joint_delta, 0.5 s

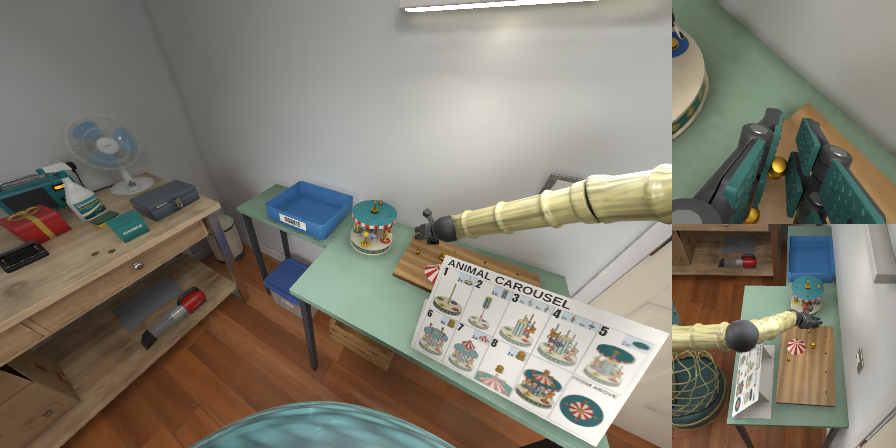R joints 116 26 34 99 37 25 102, 919 -130 94, 69 20 -70, 28 -96 0, 15. Torso joints 670. Camera 134 22 711, 76 21 -62, 27 -96 0

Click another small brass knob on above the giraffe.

R625398439502665430464485
